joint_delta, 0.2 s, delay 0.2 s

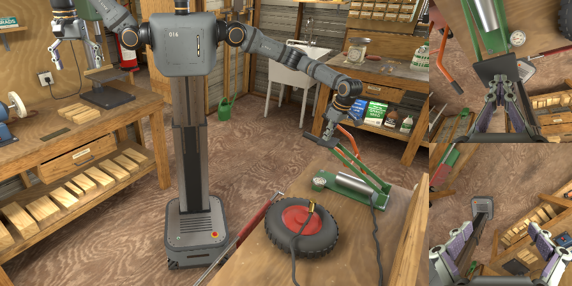R joints 4 146 110 145 -77 12, 402 -337 553, 0 0 -100, 0 -100 0, 106. L joints 2 68 76 71 -97 17, 377 571 220, -16 -10 -98, 50 -87 1, 0. Torso joints 922. Camera 1312 -5 814, -84 9 -53, 11 99 -1

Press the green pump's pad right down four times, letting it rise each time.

R505496504496498503500 L488506504507511502500
